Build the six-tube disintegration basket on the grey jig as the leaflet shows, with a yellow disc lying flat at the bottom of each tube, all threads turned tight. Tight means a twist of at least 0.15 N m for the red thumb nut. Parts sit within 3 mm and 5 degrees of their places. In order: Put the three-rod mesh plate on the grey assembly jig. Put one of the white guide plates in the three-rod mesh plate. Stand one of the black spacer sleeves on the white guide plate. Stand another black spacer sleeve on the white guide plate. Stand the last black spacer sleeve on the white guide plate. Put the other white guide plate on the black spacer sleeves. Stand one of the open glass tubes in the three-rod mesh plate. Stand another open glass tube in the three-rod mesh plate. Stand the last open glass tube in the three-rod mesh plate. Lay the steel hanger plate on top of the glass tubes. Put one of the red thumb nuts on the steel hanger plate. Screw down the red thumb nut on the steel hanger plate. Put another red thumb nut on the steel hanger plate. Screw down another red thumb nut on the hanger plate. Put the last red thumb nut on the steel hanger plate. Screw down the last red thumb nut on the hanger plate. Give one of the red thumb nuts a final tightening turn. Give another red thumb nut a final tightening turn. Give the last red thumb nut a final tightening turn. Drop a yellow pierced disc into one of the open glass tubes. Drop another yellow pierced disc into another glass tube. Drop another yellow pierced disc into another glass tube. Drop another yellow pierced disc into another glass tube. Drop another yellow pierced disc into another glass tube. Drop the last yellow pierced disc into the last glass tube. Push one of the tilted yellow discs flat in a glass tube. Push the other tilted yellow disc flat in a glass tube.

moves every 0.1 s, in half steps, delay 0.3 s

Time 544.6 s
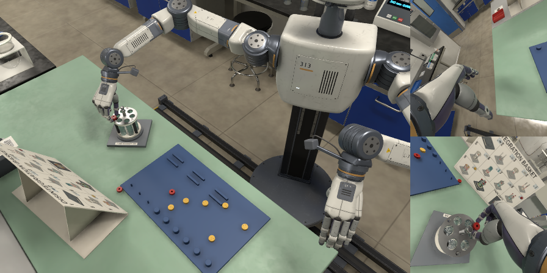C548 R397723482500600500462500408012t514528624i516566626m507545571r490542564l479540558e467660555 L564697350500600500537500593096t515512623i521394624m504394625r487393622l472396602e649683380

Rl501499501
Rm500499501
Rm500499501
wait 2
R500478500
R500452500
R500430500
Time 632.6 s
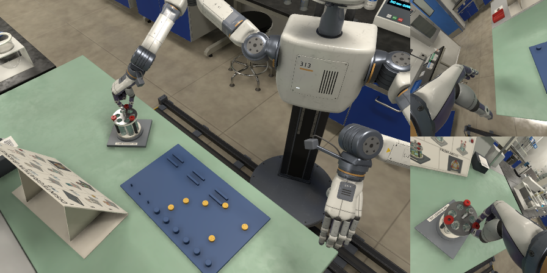C548 R408723497500600501401500487007t517531625i515564626m507544569r490541563l478541556e478639560 L564697350500600500537500593096t515512623i521394624m504394625r487393622l472396602e649683380

Rt487505500i513496500
Rt490507500i510494500
Rt498509499i503492499
Rt505511499i496490498
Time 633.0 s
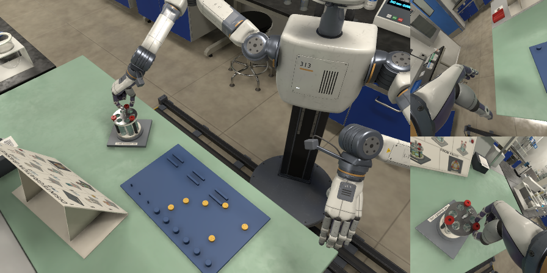C548 R408723497500600501401500487008t506530625i525564625m507544569r490541563l478541556e478639560 L564697350500600500537500593096t515512623i521394624m504394625r487393622l472396602e649683380

Rt509512498i493488497
Rt511507500i495492498
Rt510507499
Rt510507499i496492497
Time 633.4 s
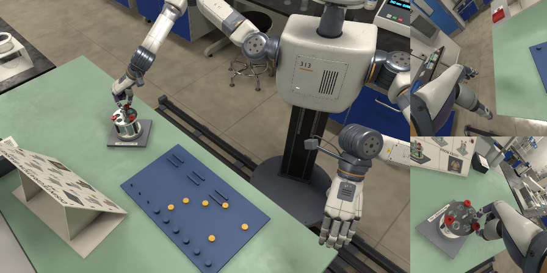C548 R408723497500600501401500487000t504538624i527556625m507544569r490541563l478541556e478639560 L564697350500600500537500593096t515512623i521394624m504394625r487393622l472396602e649683380

Rt510508497i495492496
Rt511509497i495491496
Rt511510496i495490496
Rt511511496i496489496
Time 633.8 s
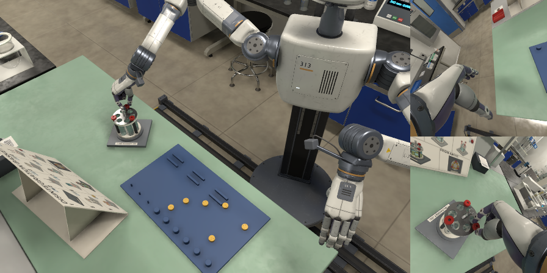C548 R408723497500600501401500487000t507536625i525558626m507544569r490541563l478541556e478639560 L564697350500600500537500593096t515512623i521394624m504394625r487393622l472396602e649683380

Ri496489496
Rt508513496
Rt503500500i498501500
Rt501497500i499504500
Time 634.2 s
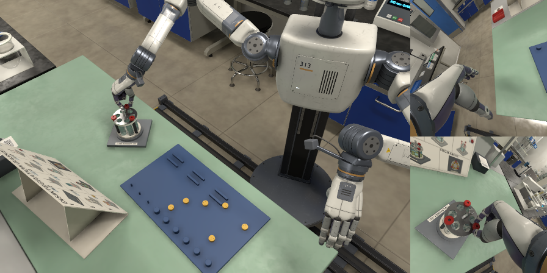C548 R408723497500600501401500487004t514533625i518561626m507544569r490541563l478541556e478639560 L564697350500600500537500593096t515512623i521394624m504394625r487393622l472396602e649683380

Rt501496500i499505500
Rt498497499i503503499
Rt492500500i508500500
Rt487504500i512496500
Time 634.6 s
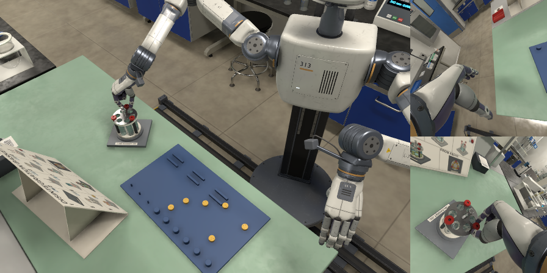C548 R408723497500600501401500487008t516531625i515564626m507544569r490541563l478541556e478639560 L564697350500600500537500593096t515512623i521394624m504394625r487393622l472396602e649683380

Rt487507500i511494500
Rt494508499i506493499
Rt503510499i499491499
Rt509511498i494488497
